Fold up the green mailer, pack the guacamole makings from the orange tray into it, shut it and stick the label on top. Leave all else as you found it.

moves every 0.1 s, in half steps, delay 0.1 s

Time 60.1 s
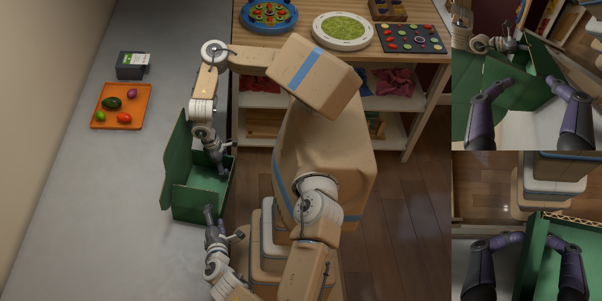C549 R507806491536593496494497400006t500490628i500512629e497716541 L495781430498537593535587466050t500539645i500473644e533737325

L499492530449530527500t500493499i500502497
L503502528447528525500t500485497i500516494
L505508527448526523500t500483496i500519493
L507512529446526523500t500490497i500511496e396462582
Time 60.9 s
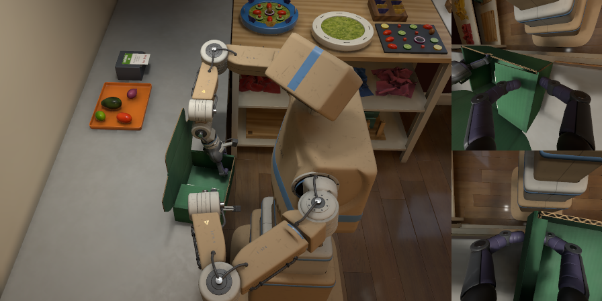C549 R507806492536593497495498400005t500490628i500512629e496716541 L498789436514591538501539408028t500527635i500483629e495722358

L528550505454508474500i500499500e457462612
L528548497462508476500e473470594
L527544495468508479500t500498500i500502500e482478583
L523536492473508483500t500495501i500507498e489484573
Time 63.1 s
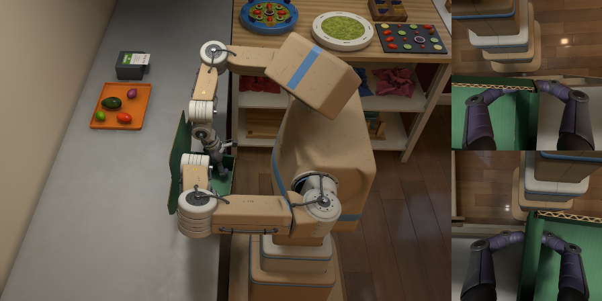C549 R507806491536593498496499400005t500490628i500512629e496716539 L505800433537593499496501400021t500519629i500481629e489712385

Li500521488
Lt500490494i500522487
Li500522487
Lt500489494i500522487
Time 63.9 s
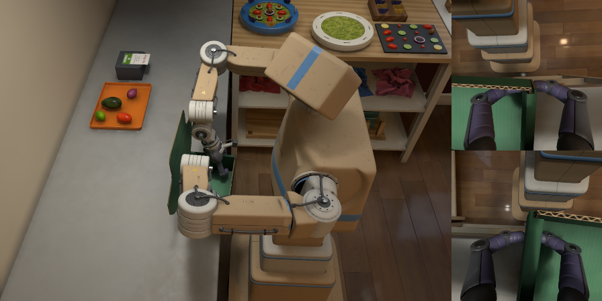C549 R507806491536593498496499400005t500490628i500512629e496716539 L505801432537593498496500400006t500515628i500492625e489712385

L504506502i500512494
L504512502t500491496i500511494
L504514502498500500500t500492497i500510495
L504516502t500493497
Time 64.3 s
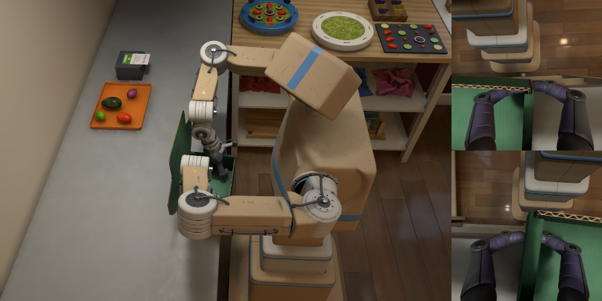C549 R507806491536593498496499400005t500490628i500512629e496716539 L505801431537593499496500400006t500514629i500492626e488713386

L504516502i500509496
L504514502
L504512502t500494498
L504514502
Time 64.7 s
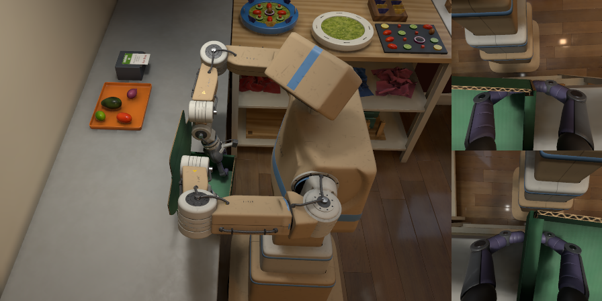C549 R507806491536593498496499400005t500490628i500512629e496716539 L505802432537593498496499400006t500514629i500492626e488714386

L504514502
L504514502
L504512502
L504512502
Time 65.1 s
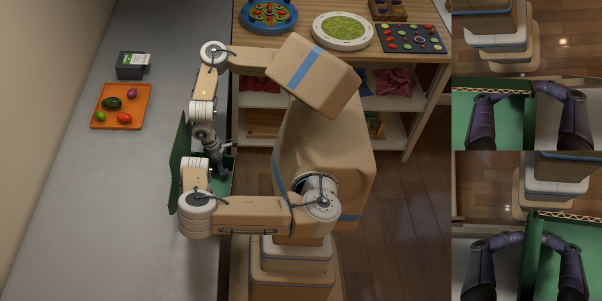C549 R507806491536593498496499400005t500490628i500512629e496716539 L505804432537593498496499400006t500514629i500492626e488714386

hold
hold
hold
R507508507 L502504502t500496499i500505498
R507500507 L500500504t500499500i500501500
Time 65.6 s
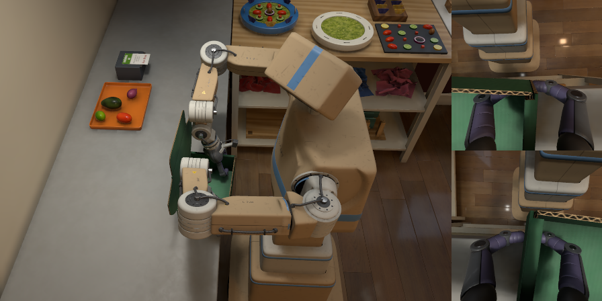C549 R507806491536593498496499400005t500490628i500512630e496716539 L505804432538593498496499400006t500514629i500492626e488715387

R507498507 L496496504t500502500i500498500
L494486503t500505500i500496500
Ri500480488 L488446503501500506500t500510501i500490501e505448494
L484406500504498516500t500501501i500496502e514412479
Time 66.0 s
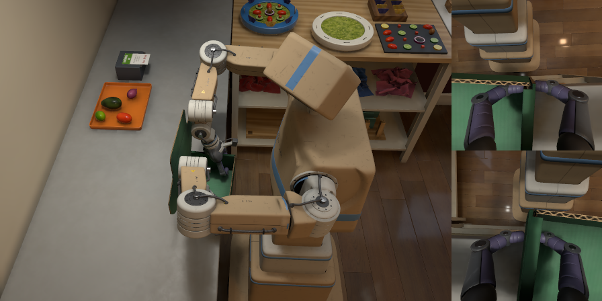C549 R507805492537593498496500400005t500490629i500511630e496716539 L502800432536593498496499400016t500520629i500487627e489711386

L491388489513494531500t500509501i500486503e526406438
R504500504 L497396474524490542500t500513505i500480509e538424395
R491500527500494498500 L493420449541480534500t500515506e560464333
R477500554500490498500 L482442432557474515500i500488506e591520288
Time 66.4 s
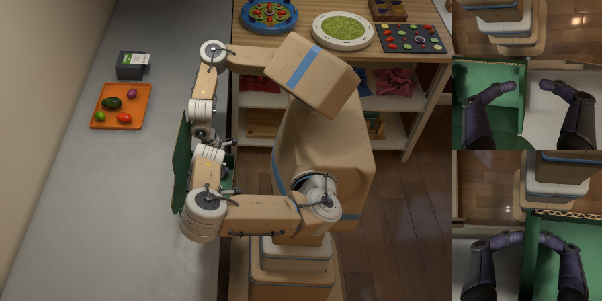C549 R506805496537593499499500400004t500490629i500510630e497715541 L499778426510597522505522403051t500535635i500467636e497695364

R463500577500488496500 L476452419568470506500t500504502i500495502e634562274
R455500592500488496500 L472454417572470507500
R452500604500486498500 L474452419571470509500
R449500614500484500500 L474452417573468509500
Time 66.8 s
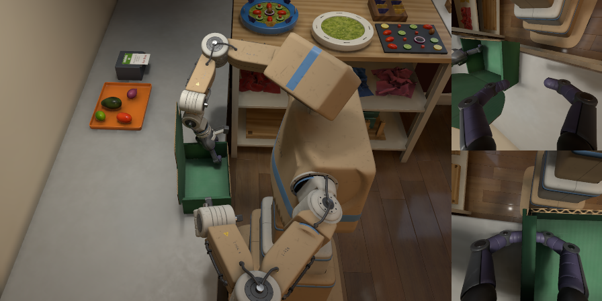C549 R496805515538593503508500400004t500490629i500510630e498712549 L493768410495573568520567429056t500537636i500464637e530710324

R447500615500484500500 L474452417574466507500
R447500611500484498500 L472454415574466507500
R452500598502486498500 L480468438554476507500
R458500586502488500500t500510494i500484489 L491486469526488504500
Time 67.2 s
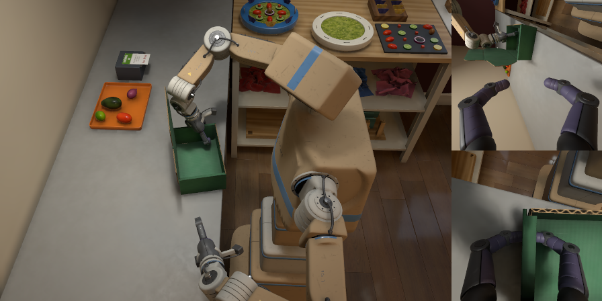C549 R486805534537593506518500402004t500490629i500510630e500710553 L488759396477539589526591467056t500537636i500464637e559722317

R472498558502492500500t500504497i500492495
R489494527t500499500i500500501
R502492504t500497500i500502500
R504490500t500496500i500505500e497488492
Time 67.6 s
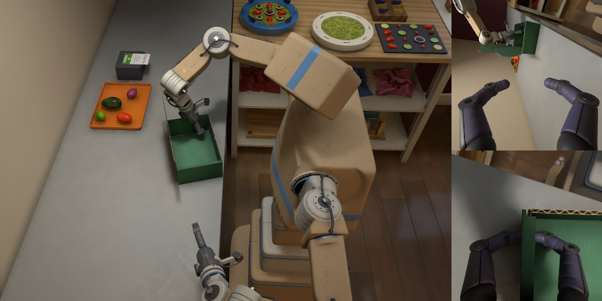C549 R482805542537593508521500402007t500488630i500511631e500710552 L487759396476537590526592470056t500537636i500464637e561722317

R502462500500500500500t500488501i500513499
R500424500500500504500t500481501i500521499
R504402502496500522500t500485501i500516500
R512398503492500541500i500508500
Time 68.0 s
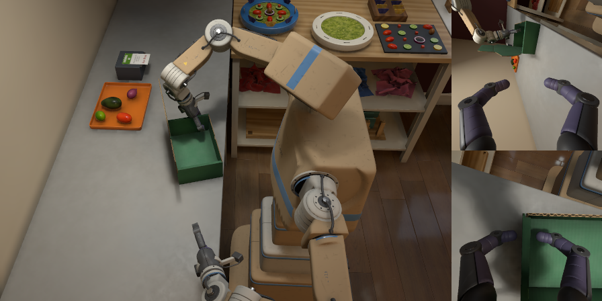C549 R482792541531595508522501402042t500470631i500529631e504699557 L487759395476537590526592470056t500537636i500464637e561721317

R512402521478508546500t500498500
R508416541458518538500
R504446539462518522500
R502478520481508508500
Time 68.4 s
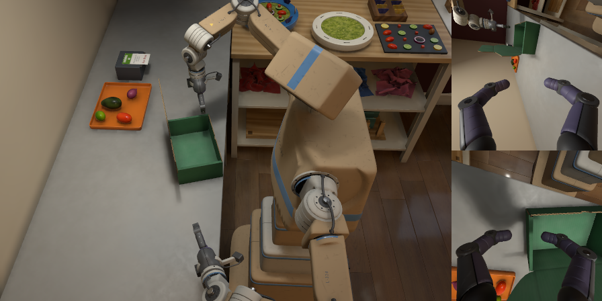C549 R483775547503599484513484402045t500468630i500530631e526694583 L487759396476537590526591469056t500537636i500464637e560721317

hold
hold
R504498498500500498500
hold
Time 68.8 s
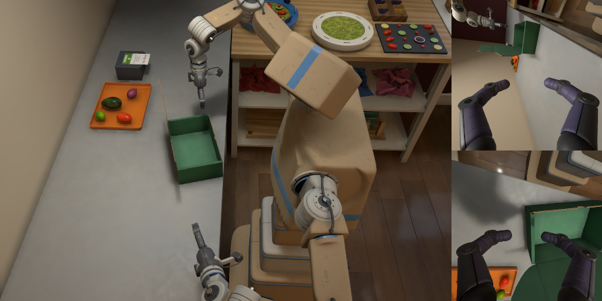C549 R483775547504599483513483402045t500468630i500530631e527694584 L487759396476537590526591469056t500537636i500464637e560721317

hold
L504496500
hold
hold
hold
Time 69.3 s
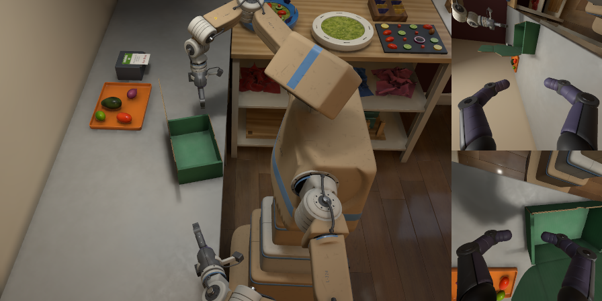C549 R483775547504599483513483402046t500468631i500531631e527694584 L487759396476537590526591469056t500537636i500464637e561721317

Ri500501501
Rt500494507i500507507
Rt500482514i500522515
Rt500466515i500532515
Rt500468508i500534508
Rt500480502
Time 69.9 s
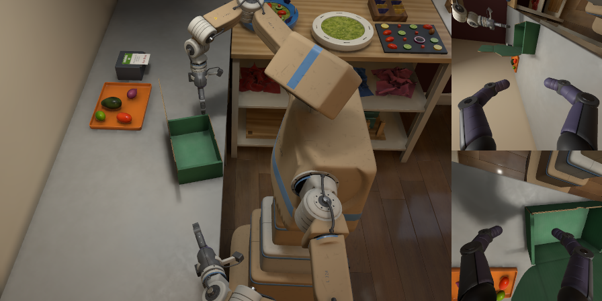C549 R483775547504599483513483402111t500436647i500564647e527694584 L487759396476537590526591469056t500537636i500464637e561721317

Rt500489499
Ri500503500
Ri500501500
Lt500501501i500499501
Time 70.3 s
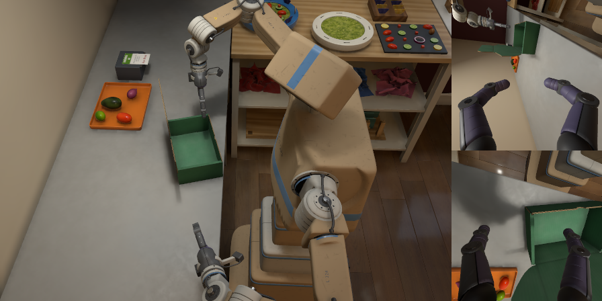C549 R483775547504599483513483402126t500425646i500574647e527694584 L487759396476537590526591469057t500537636i500464637e561721317

Lt500507505i500493505
Lt500520510i500480510
Lt500527509i500472509
Lt500527504i500475505
Li500482500
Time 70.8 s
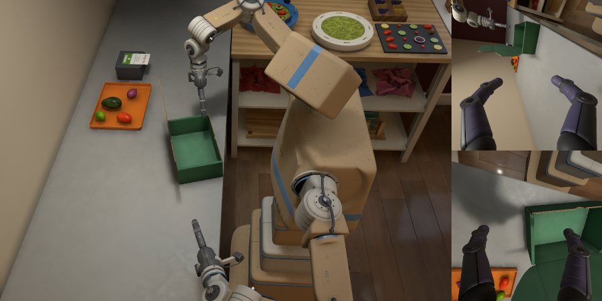C549 R483775547504599483513483402126t500425646i500574647e527694584 L487759396476537590526591469113t500565647i500435647e561721317

Lt500509499
hold
Lt500502500
Li500499500
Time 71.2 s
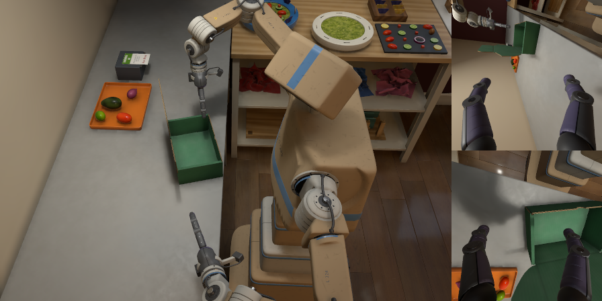C549 R483775547504599483513483402126t500425646i500574647e527694584 L487759396476537590526591469126t500574646i500427646e561721317

R502496516502508502500t500508500i500492500 Lt500492500i500509500
R504492563509528511500t500512500i500488500 Lt500487500i500513500
R508486609516548518500t500511500i500489500e564506542 Lt500489500i500512500
R510484630518558520500t500509499i500490499e572508543 Lt500491500i500511500
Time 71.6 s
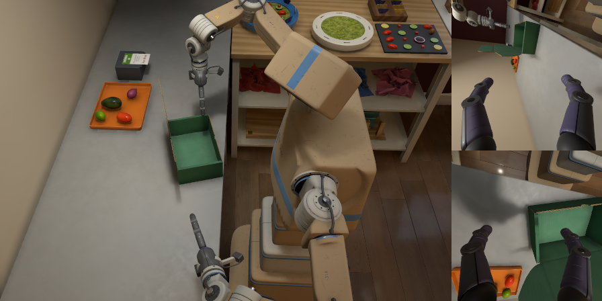C549 R483774559495599489496489401110t500436646i500563647e534695589 L487759396476537590526591469108t500563646i500439647e561722317

R510484630518558520500t500506500i500489500 Lt500494500i500512500
R506484625520558520500t500505500i500489500 Lt500495500i500512500
R506486627520560520500t500506500i500495500 Lt500494500i500511500
R506484629520560520500t500507500i500496500 Lt500493500i500512500
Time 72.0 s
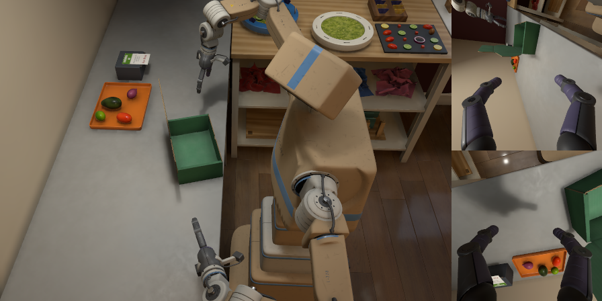C549 R483771582481598505461497408092t500443646i500552647e547700597 L487759396476537590526591469089t500556646i500451647e561722317

R507486611518550518500i500500499 Lt500492500i500512500
R505490569513532511500t500502501i500489500 Lt500492500i500505500
Rt500501500i500498500 Lt500492500i500504500
Rt500502499 Lt500492500
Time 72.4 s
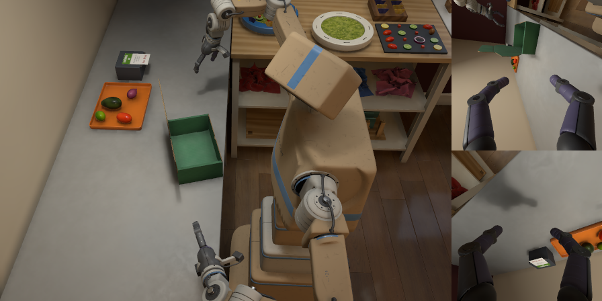C549 R484769601475595520436499423081t500449647i500546647e552702599 L487759396476537590526591469069t500547646i500461647e561722317

Rt500501499 Lt500492500
Rt500502500 Lt500499499i500507499
Rt500501500 Lt500499500i500501500
R502496498 Lt500498500
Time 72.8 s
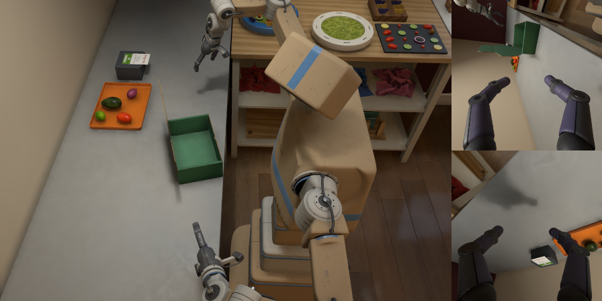C549 R484769601475595521436500423080t500451646i500548647e552701598 L487759396476537590526591469058t500540646i500466646e561722317

hold
L500498498
hold
L502498500
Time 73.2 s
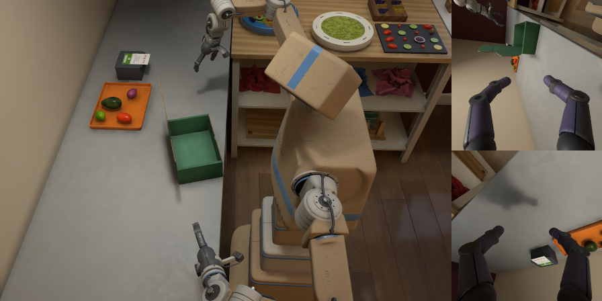C549 R484769601475595521436500423080t500452646i500548647e552701598 L487759396476537590526591469057t500537646i500464647e560722317

hold
B499498503
B496492511
B492485521
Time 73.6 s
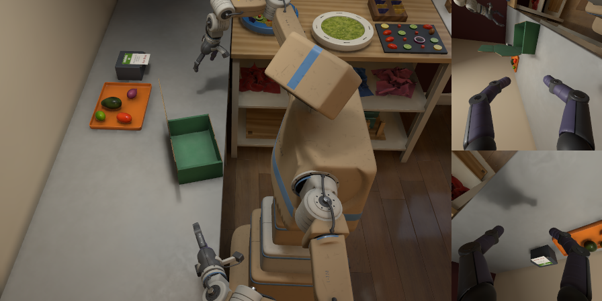C549 R483769601475595521437500422080t500452646i500548647e551701599 L489759395475537589527591470057t500537646i500464647e563722318

B488478531
B484470542
B481464550
B478459557
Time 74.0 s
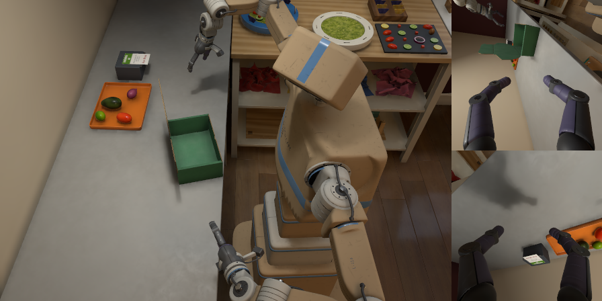C549 R473769601472595517448500415080t500452646i500548647e542701608 L506759399463537585531591474057t500537646i500464647e586722329

B476452566
B474448572
B473444576
B472442579
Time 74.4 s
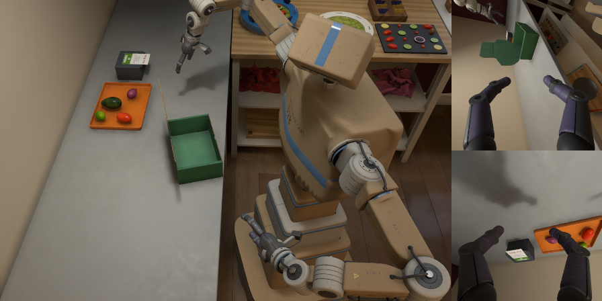C549 R456769599469595511467500406080t500452646i500548647e523701619 L531759408446537575535592481057t500537646i500464647e623722356

B472442579
B472442580
B472442580
B473445576
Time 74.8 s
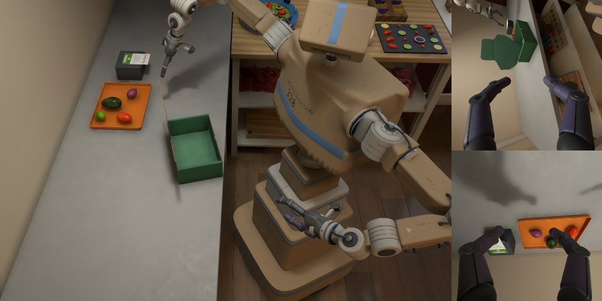C549 R441769594468595504487500401080t500452646i500548647e499701628 L553759422432537563539591488057t500537646i500464647e657722394

B473446574
B476451567
B478455561
B481462552
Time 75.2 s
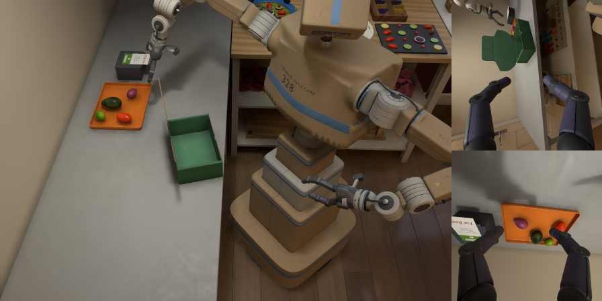C549 R426769585468595497509500400080t500452646i500548647e478701630 L573759442420537546540591497057t500537646i500464647e679722433

B483468545
B486475536
B490482526
B494488516
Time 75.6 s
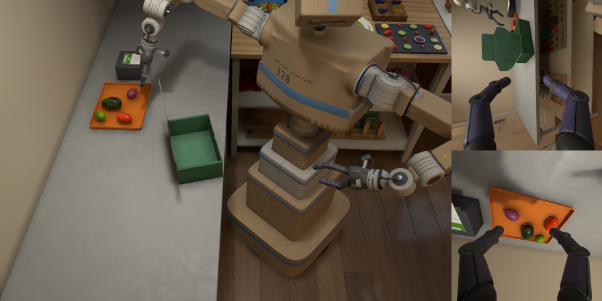C549 R420769580468595494518500402080t500452646i500548647e466701630 L580759451416537539540591501057t500537646i500464647e688722456

hold
hold
hold
hold
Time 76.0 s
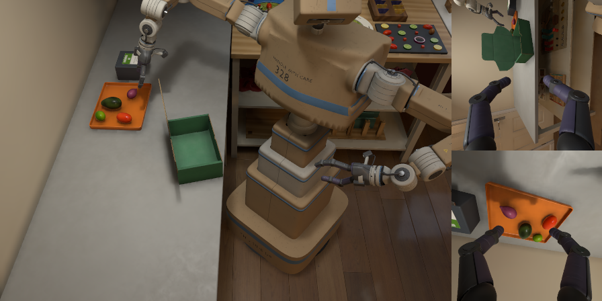C549 R420769580468595494519500402080t500452646i500548647e465701630 L580759452415537538540591501057t500537646i500464647e688722458

hold
hold
hold
R463506492500508498500t500502500i500498500
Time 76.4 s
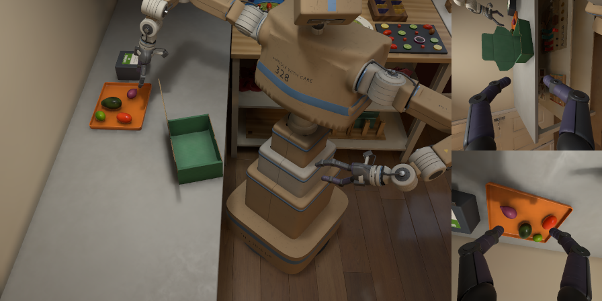C549 R420769580468595494519500402080t500452646i500548647e465701630 L580759452415537538540591501057t500537646i500464647e688722458

R425514485500518496500t500504500i500495500
R405520481500522496500t500504500
R405518481500522498500t500503500i500495500
R409516483500520498500t500503500
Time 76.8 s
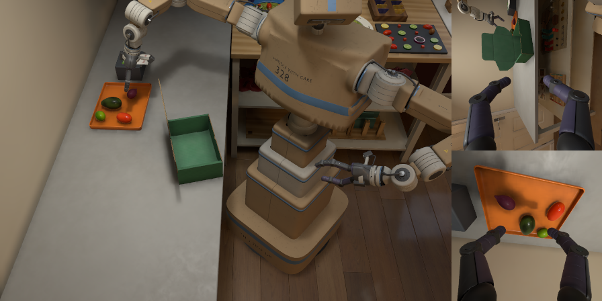C549 R400774576472596499503500400070t500456646i500543647e460698614 L580759452415537538541591501057t500537646i500464647e688722458

R419514484498518498500t500501500i500496500
R445508489498512500500t500501500i500499500
R474502494500506502500t500501500
R492498499i500501500
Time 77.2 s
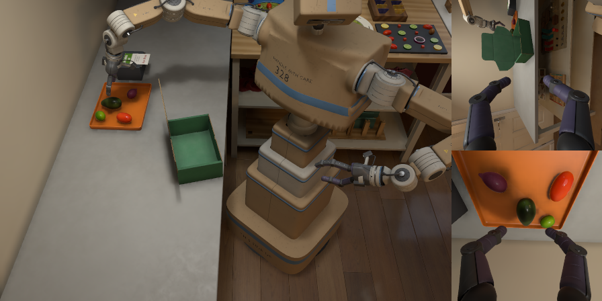C549 R390776574473596501496500400067t500457646i500541647e458701596 L580759452415537538541591501057t500537646i500464647e688722458

hold
hold
hold
R498532502
R494566503e491550489
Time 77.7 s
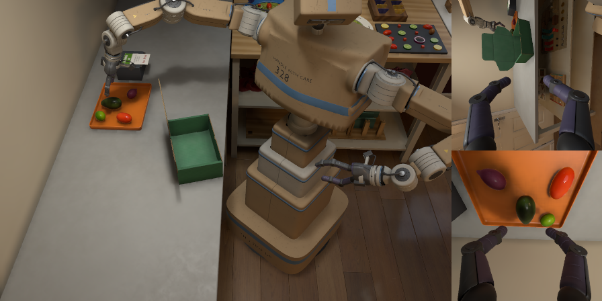C549 R390778573472596501495500400067t500458646i500542647e458703595 L581759452415537538540591501057t500537646i500464647e688722458

R491584505e489564487
R491578505e494560483
R493568505
R496550504t500505500i500495500
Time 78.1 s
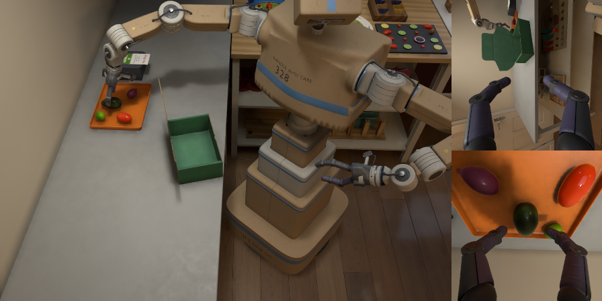C549 R387795574473596502495500400067t500458646i500542647e456715592 L580759452415537538540591501057t500537646i500464647e688722458

R498526500
R500508500t500505500i500495500
Rt500505500i500495500
Rt500505500i500495500
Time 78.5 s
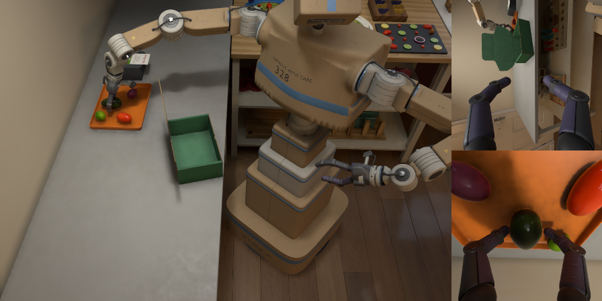C549 R387799574473596501495500400057t500463646i500537647e456718591 L580759452415537538540591501057t500537646i500464647e688722458

Rt500505500i500495500
Rt500501500i500495500
Rt500499500i500495500
Rt500501500i500499500
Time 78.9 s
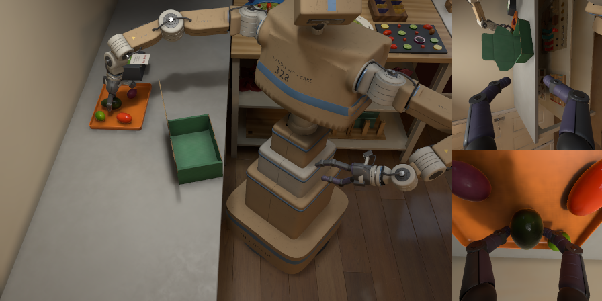C549 R387799574472596501495500400049t500466646i500531647e456718591 L580759452415537538540591501057t500537646i500464647e688722458

Rt500505499i500495499
Rt500509499i500490498
hold
Ri500489498
hold
R504494502
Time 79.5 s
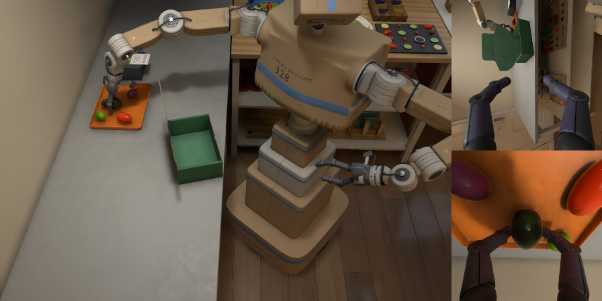C549 R387799574472596501495500400044t500469646i500530647e456718591 L580759452415537538540591501057t500537646i500464647e688722458

R504484502
R504466502
R510428501
R514400501
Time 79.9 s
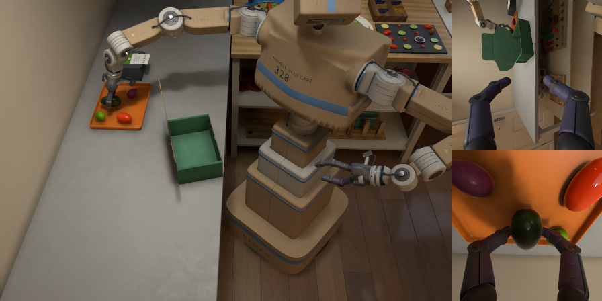C549 R387792574472596501496500400044t500468646i500529647e456713593 L580759452415537538540591501057t500537646i500464647e688722458

R514420501
R510462501
hold
R502496502
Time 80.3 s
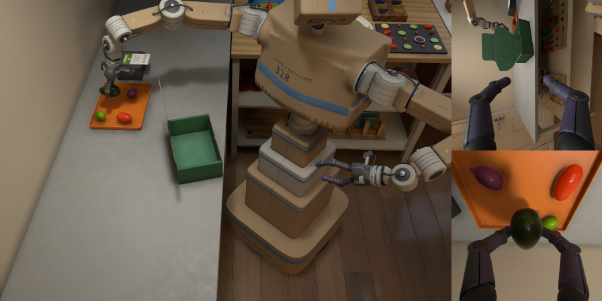C549 R388781574472596501495500400044t500468646i500529647e457707594 L580759452415537538540591501057t500537646i500464647e688722458

hold
hold
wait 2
R551490495493488493500
R596480487485474487500
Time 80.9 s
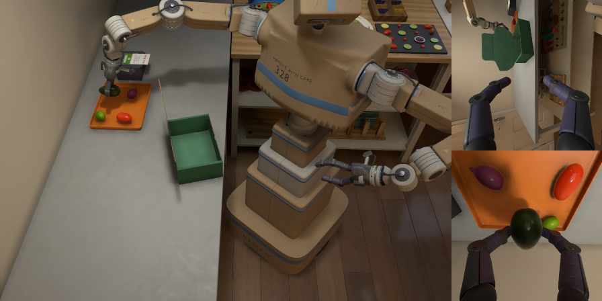C549 R392781573474597499498499400044t500468646i500529647e457706599 L580759452415537538540591501057t500537646i500464647e688722458

R618470485479466484500e515486620
R624472482478464482500e521490598
R629476478480462480500e522500582
R633474477478460480500
